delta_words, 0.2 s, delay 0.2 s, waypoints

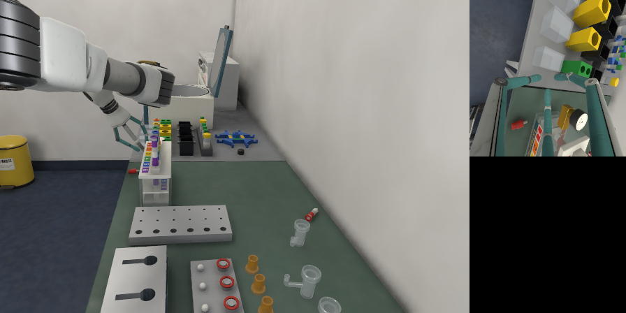R -332 489 1133, 41 84 35, 91 -41 -8, 32, tips 0 -22 199, 20 11 200, -19 11 200. Base. Camera 541, 3 40 91, 100 -8 0

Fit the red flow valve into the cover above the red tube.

R left 5 up 15 near 74 tipnear 14 ccw 11 tipleft 6 close 1t500501500i499500500m500500500 B500500500
